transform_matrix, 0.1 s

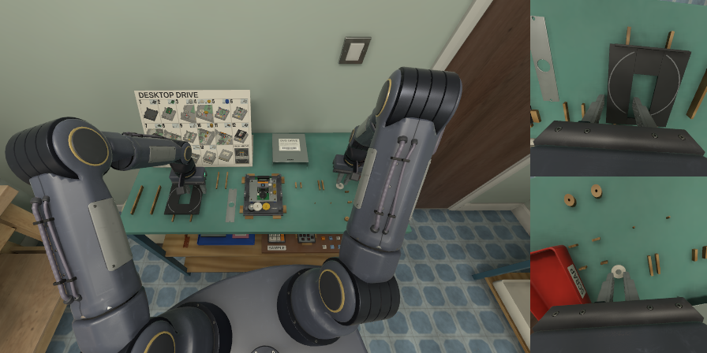R 417 -424 40, 0 0 -100, 42 91 0, 16. L 527 122 27, 2 0 -100, 25 97 0, 51. Base. Head -15 54. Camera 44 -20 722, 56 -15 -82, -26 -97 0
right matrix: -0.909 0.418 -0.001 0.417 0.418 0.909 0.005 -0.424 0.003 0.004 -1.000 0.040; gripper: 0.016
left matrix: -0.967 0.252 0.025 0.527 0.252 0.968 -0.004 0.122 -0.025 0.003 -1.000 0.027; gripper: 0.051
base: 0.000 0.000 0.000
head: -0.259 0.950

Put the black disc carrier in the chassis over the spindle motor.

left matrix: -0.967 0.252 0.025 0.527 0.252 0.968 -0.004 0.122 -0.026 0.002 -1.000 0.023
